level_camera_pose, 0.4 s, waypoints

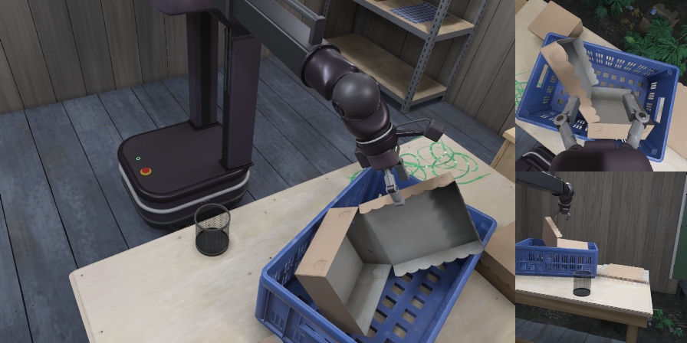R 295 501 523, 57 78 -25, -37 -3 -93, 60. Camera 821, 5 67 74, 100 -8 0
R574625381557578475463497407060

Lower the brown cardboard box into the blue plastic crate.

R583624391561576479486485402060
